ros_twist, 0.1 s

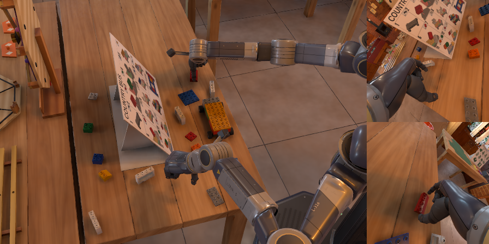R 685 -270 31, 0 0 -100, 34 -94 0, 44, tips 15 6 124, 15 87 125, 6 44 74, -10 40 66, -22 39 59. L 523 258 112, 0 0 -100, -98 18 0, 48, tips 15 -3 124, 15 -90 125, 6 -43 74, -10 -40 66, -21 -39 59. Base. Camera 272 844 1129, 25 -59 -77, -92 -38 0

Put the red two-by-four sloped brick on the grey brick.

right_twist: {linear: {x: -0.002, y: 0.001, z: -0.041}, angular: {x: 0.00, y: 0.00, z: 0.00}}
right_gripper: {position: 0.026}
right_thumb: {thumb_x: 0.000, thumb_y: -0.065, thumb_z: 0.000}
right_index: {index_x: 0.000, index_y: 0.053, index_z: 0.000}
right_middle: {middle_x: 0.000, middle_y: 0.000, middle_z: 0.000}
right_ring: {ring_x: 0.000, ring_y: 0.000, ring_z: 0.000}
right_little: {little_x: 0.000, little_y: 0.000, little_z: 0.000}
left_twist: {linear: {x: 0.000, y: 0.000, z: 0.000}, angular: {x: 0.00, y: 0.00, z: 0.00}}
left_gripper: {position: 0.049}
left_thumb: {thumb_x: 0.000, thumb_y: 0.000, thumb_z: 0.000}
left_index: {index_x: 0.000, index_y: 0.000, index_z: 0.000}
left_middle: {middle_x: 0.000, middle_y: 0.000, middle_z: 0.000}
left_ring: {ring_x: 0.000, ring_y: 0.000, ring_z: 0.000}
left_little: {little_x: 0.000, little_y: 0.000, little_z: 0.000}
cmd_vel: {linear: {x: 0.000, y: 0.000}, angular: {z: 0.00}}
